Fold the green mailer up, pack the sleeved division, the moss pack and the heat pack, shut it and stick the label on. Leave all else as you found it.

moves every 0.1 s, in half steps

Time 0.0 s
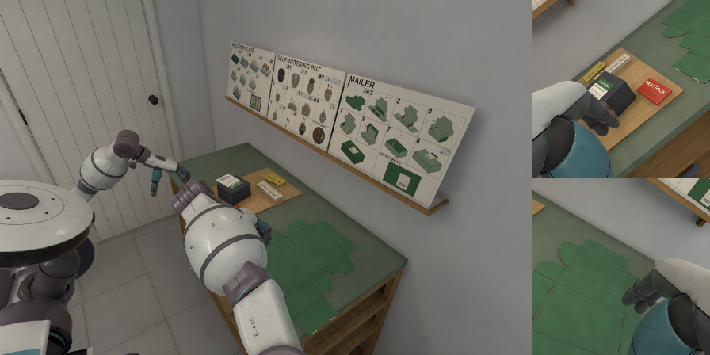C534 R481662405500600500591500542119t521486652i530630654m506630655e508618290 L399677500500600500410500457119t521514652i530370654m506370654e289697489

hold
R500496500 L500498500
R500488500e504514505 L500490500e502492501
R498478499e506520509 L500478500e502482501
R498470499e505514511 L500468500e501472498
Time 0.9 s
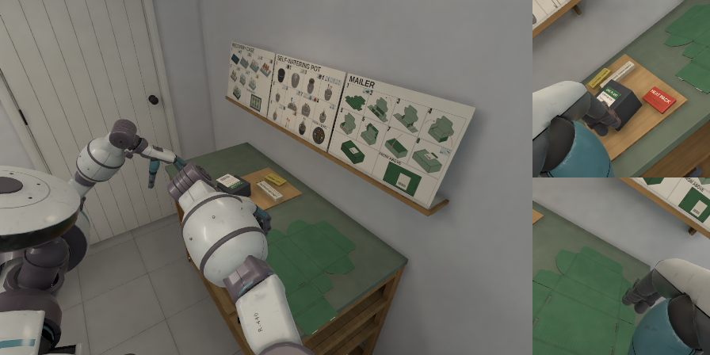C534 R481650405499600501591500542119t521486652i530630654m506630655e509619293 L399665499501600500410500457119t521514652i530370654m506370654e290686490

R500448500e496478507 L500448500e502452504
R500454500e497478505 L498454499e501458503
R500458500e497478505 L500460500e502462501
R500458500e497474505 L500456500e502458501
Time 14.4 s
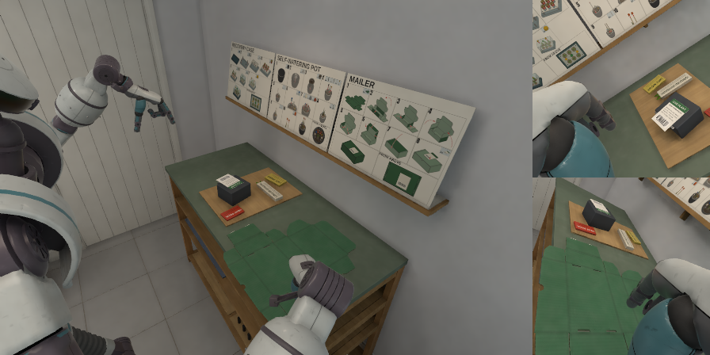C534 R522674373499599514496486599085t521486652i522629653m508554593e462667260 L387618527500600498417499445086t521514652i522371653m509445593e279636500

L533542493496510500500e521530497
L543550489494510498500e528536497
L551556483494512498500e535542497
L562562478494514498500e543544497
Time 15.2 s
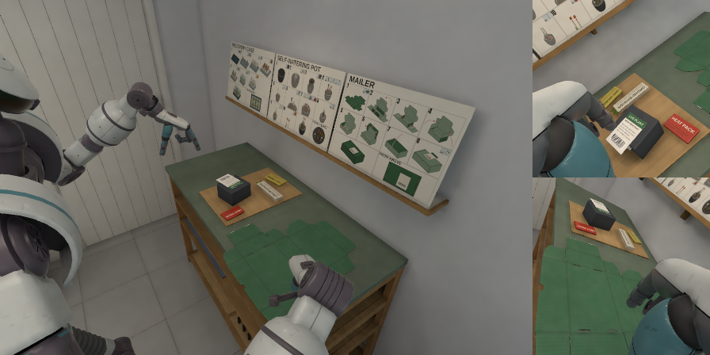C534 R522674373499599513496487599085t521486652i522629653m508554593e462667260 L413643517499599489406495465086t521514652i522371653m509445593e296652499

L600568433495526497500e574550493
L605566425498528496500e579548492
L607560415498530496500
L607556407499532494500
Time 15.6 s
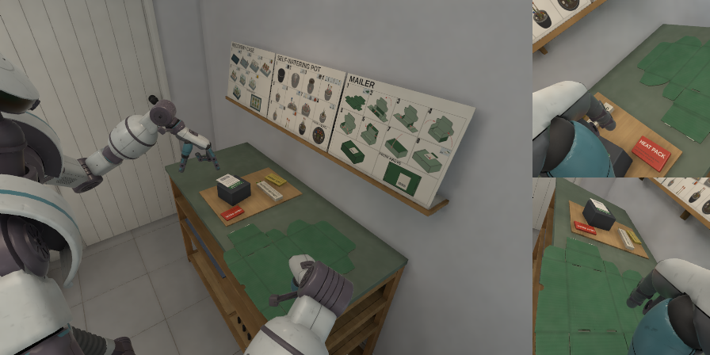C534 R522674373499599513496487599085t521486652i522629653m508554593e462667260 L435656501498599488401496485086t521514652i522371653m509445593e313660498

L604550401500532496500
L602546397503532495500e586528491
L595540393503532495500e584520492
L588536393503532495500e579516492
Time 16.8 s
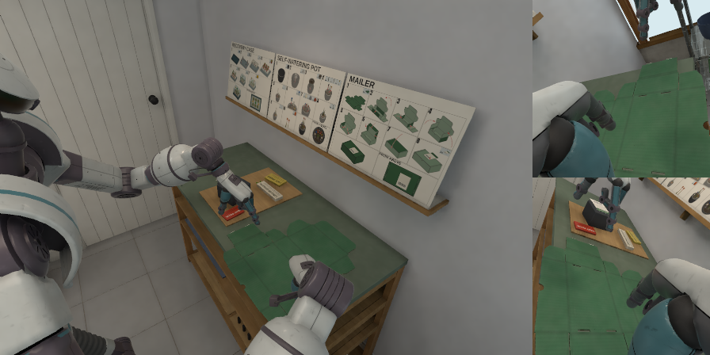C534 R522674373499599514496486599085t521486652i522629653m508554593e462667260 L476672448499600499408499538086t521514652i522371653m509445593e356667494

L510504478501506498500
L505502489
hold
hold
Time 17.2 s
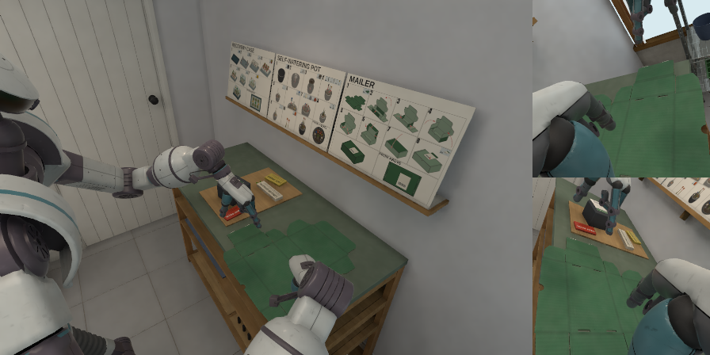C534 R522674373499599514496486599085t521486652i522629653m508554593e462667260 L477673446500600500408500540086t521514652i522371653m509445593e358667494

hold
hold
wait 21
R492518509504494500500t500501500i499493502 L517510492500508500500
R484536518507488500500t500504501i499488502 L537522483500516500500
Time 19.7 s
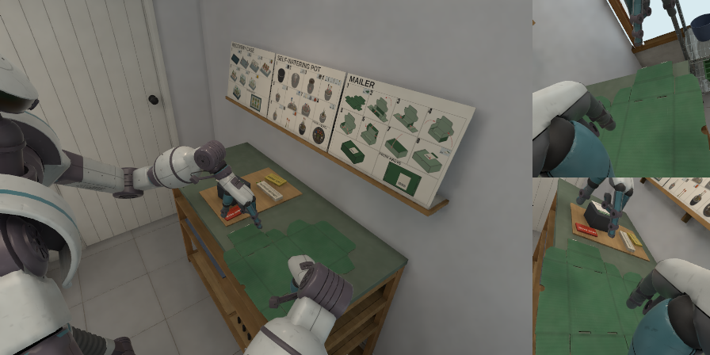C534 R521676374499599515493485599082t522487652i521626654m508554593e461667261 L479674445500600500410500543086t521514652i522371653m509445593e359667493

R480548523508484503500t500507501i500486501 L550530478500520500500
R485546524508484503500t500509501i500488500 L550528478500518500500
R483546522509484501500t500511501i500490500e481528521 L547528478501518498500
R480546523509484501500t500511500i500490500 L547530478501518498500
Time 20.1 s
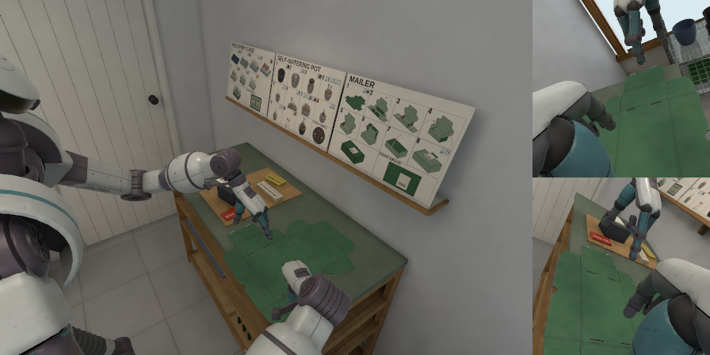C534 R517686379496598521482479596063t522498653i521609654m508554593e458672264 L489680441500600500416500555086t521514652i522371653m509445593e368668490

R480544523509486501500t500511500i500489500 L546528480501520498500
R482544524508486503500t500511500i500494500 L547526478498520499500
R480548523508484503500t500511500i500495500 L547528478498518499500
R484546521509486501500t500499500i500498500 L547530478500518500500
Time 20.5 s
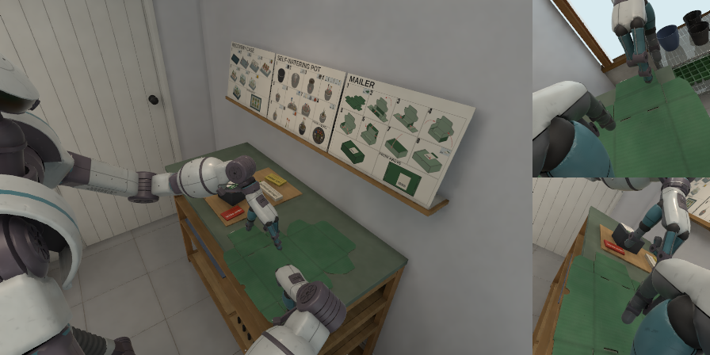C534 R514695384492596526473473592045t522512653i521600654m508554593e455677268 L498686436500600500425500566086t521514652i522371653m509445593e378668486

R486544517506488502500t500506500i501490500m500500498 L541536481501516498500
R489546514504492500500t499500500i500499500m501500500 L532550483500512500500
R491544511t500504500m500500501 L522566488498508499500
R492540509i500502500m500500501 L514574493
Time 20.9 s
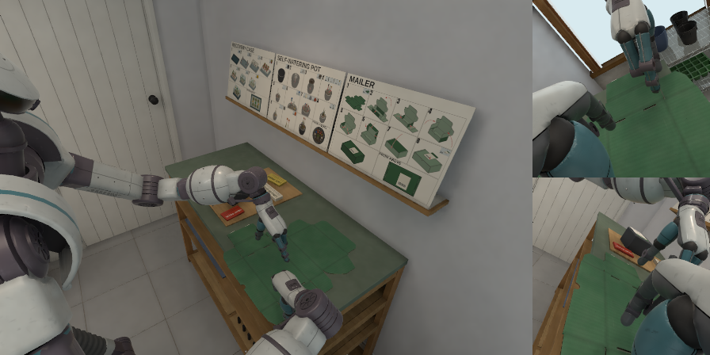C534 R511704387490596528468470590042t521513654i522598654m509554593e452680271 L505697434500600500430500572086t521514652i522371653m509445593e384669482

R495530504500500500500t500504500i500502500 L505578496
R499520502 L500570496501500498500
R500510500 L500560500
L500550500
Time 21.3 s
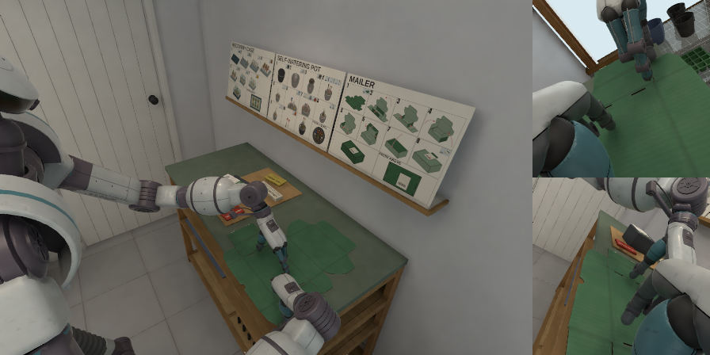C534 R511707387491596528468471590040t522516653i522599654m508554593e451681272 L505711433500600500430500572086t521514652i522371653m509445593e382673478

L500538500
L500522500
L499520502
hold
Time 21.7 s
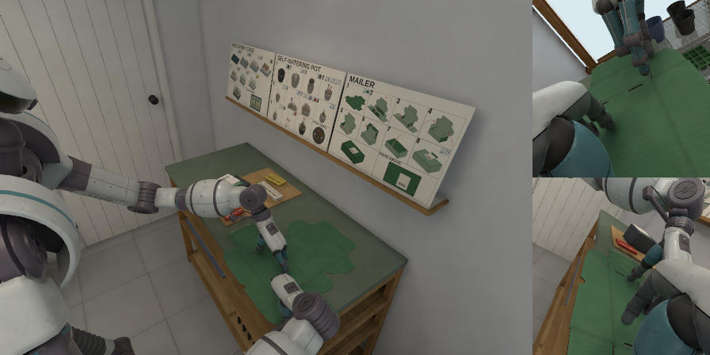C534 R511707387491596528468471590039t521517653i522599654m508554593e451681272 L505713433501600500430500572087t521515651i521371652m509445593e381674477

hold
Lt501498501
hold
R501504503 L501520503t501497501
R494502506t502500499 L501524503
R490500508 L501528503i501500500
R490494508 L498530503i501501500
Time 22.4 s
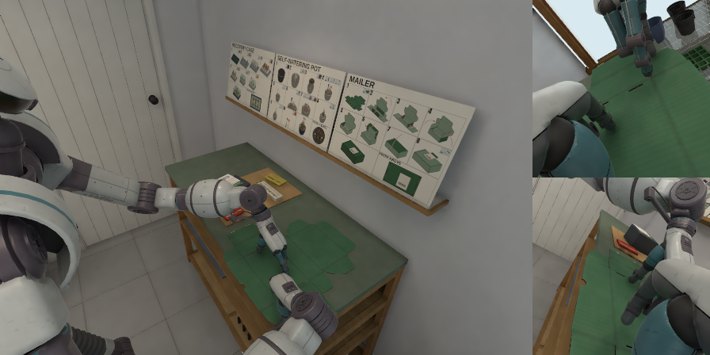C534 R509707388491596527468471590039t522517653i522599654m508554593e451681272 L505713433501600500430501572087t521515651i522371653m509445593e381674477

R497484505 Lt501496501i501502500
R498472506t499500501 Li501505501
R499462509 Lt503496501i501507502
R494456517e511498509 Lt501495502i501509503
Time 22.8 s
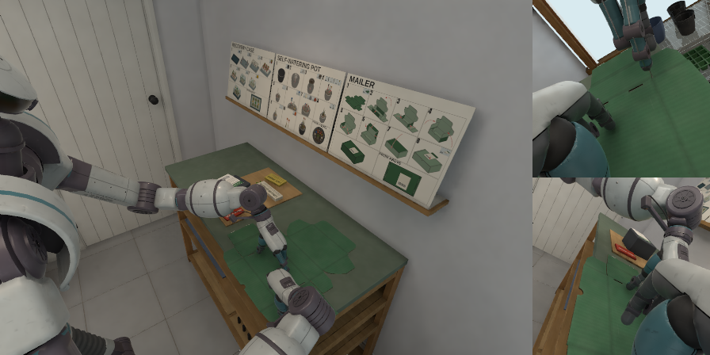C534 R508702389491596528468471590039t522517653i522599654m508554593e451680271 L505713432501600500430501572087t521516651i522371652m509445593e381674477

R490456522e510500514 Li501511504
R488462526 Lt502494502i501513504
R491468521502500501500 L498530503i501515504
R506474499505500503500 Lt502493502
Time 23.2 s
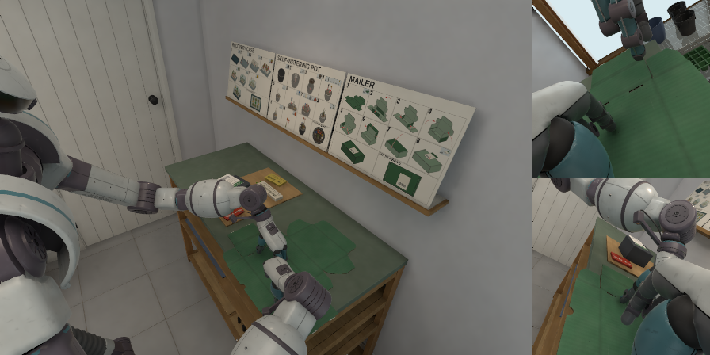C534 R505694393491596528468470590039t521517653i522599654m508554593e453680274 L505713432502600500430501572088t521517651i522373653m509445593e381674477

R522482474511500505500 Lt501492503i501515504
R537502450517500506500 Lt501491503
R540526442519500507500 Lt501490503
R537552450521500509500 Lt501489503
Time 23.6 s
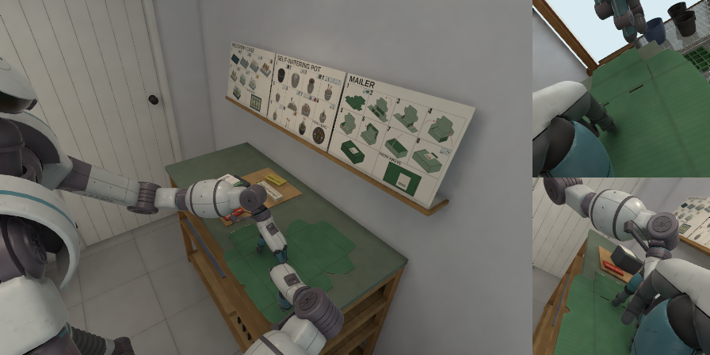C534 R510693385487592538470460586039t521517653i522599654m508554593e450680270 L506712432502600499430502572087t521517651i521374654m509445593e381674477

R525566469519500507500
R513562487513500506500 Lt502488504i502513503
R507542497508500503500 Lt502487504
L497530505i502513503
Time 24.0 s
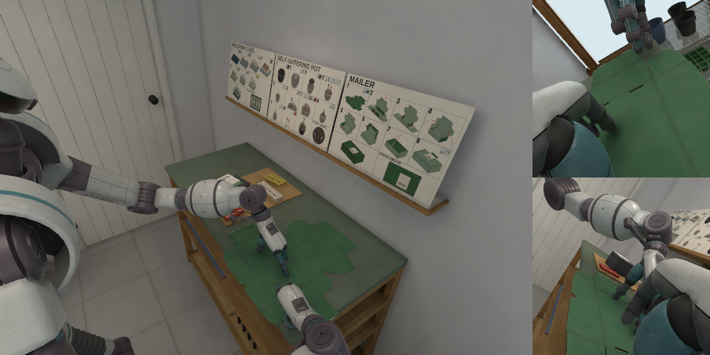C534 R513704381484586548471450581039t521517653i522599654m508554593e444684271 L506712432502600500430502572087t522517651i522374654m509445593e381674477

R502510501 Lt501487504i501513503
Lt501486504
hold
Lt501486504
Lt501486504i501514503
R505504503 Lt501485504
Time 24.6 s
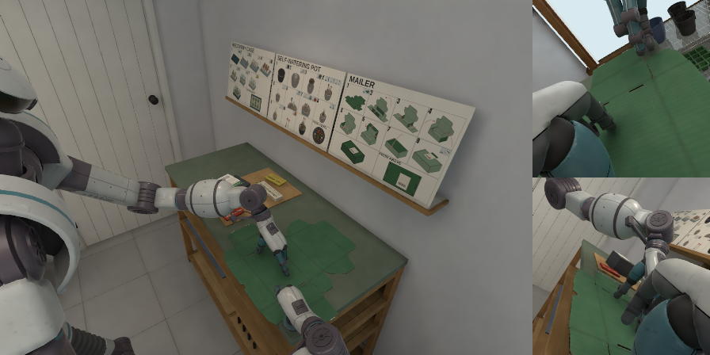C534 R513705381484586548471450581039t521517653i522599654m508554593e444684271 L506712432502600500430501572086t522515651i522373654m509445593e381674477

hold
R505504503
Lt501484504
hold
Lt500484504
hold
Lt500483504
R499500509
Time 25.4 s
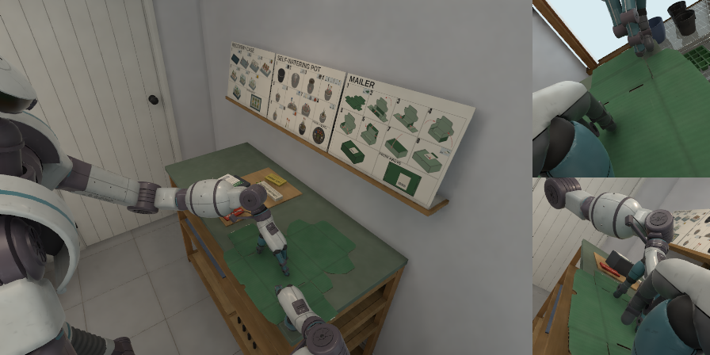C534 R513705381484586548471450581039t521517653i522599654m508554593e444684271 L505712432501600500430501572086t522515651i522373653m509445593e381674477

R484496532497500501500
R469490556496500500500 Li500515503
R462482566491500496500e503510521 Lt500482504
R462476566484500495500
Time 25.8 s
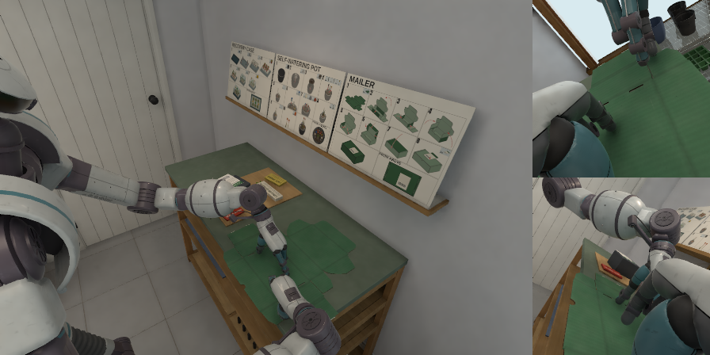C534 R507703390485588544471453583039t521517653i522599654m508554593e444685274 L505712432501600500430501572086t521515651i522372653m509445593e381674477

R462474566481500493500
R462480566481500493500
R463496564483500494500
R468514558486500496500 Lt501482505
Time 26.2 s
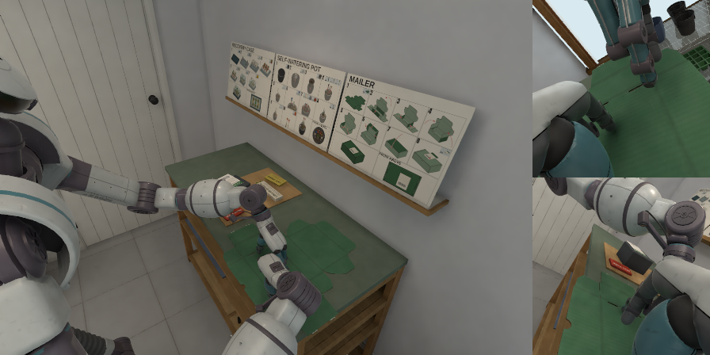C534 R499699402489594532469466589039t521517653i522599654m508554593e450685279 L505712432501600500430501572086t521515651i521372653m509445593e381674477

R474528545492500497500
R482534531496500500500 Li501516504
R491530518
R499520509
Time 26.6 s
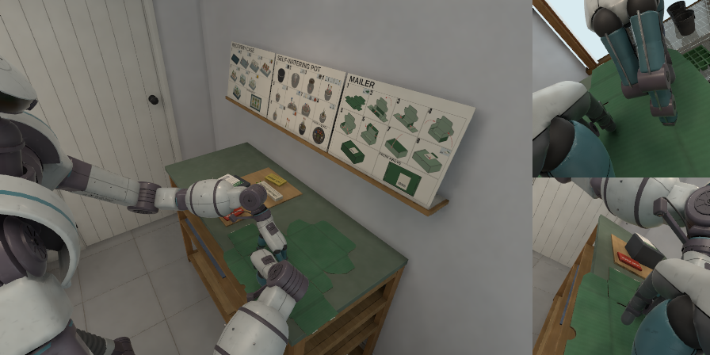C534 R495705409490596527468471590039t521517653i522599654m508554593e450687283 L505712433501600500430501572085t521514652i522372653m509445593e381674477

R502512504
hold
R503502502
hold
hold
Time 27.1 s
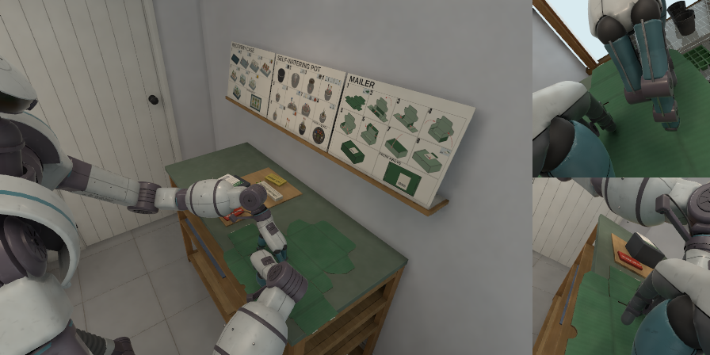C534 R494706409490596528468471590039t521517653i522599654m508554593e449687284 L505712432501600500430501572085t521514652i522373653m509445593e381674477

R509482489t500503500i500497500
R515462474t500505500i500495500e506490483
R520456458
R519472448t500504500i500496500
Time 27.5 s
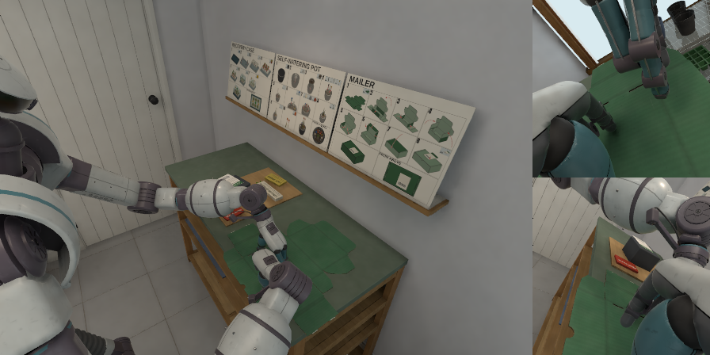C534 R497699403491596528468471590033t521521653i522595654m508554593e450685280 L505712433501600500430501572085t522514652i522373653m509445593e381674477

R520486444497498501500t500504500i500496500 Lt500482504
R516498446494496498500t500504500i500496500
R512508455486492496500t500504500i500496500
R508516465478490493500t500504500i500496500
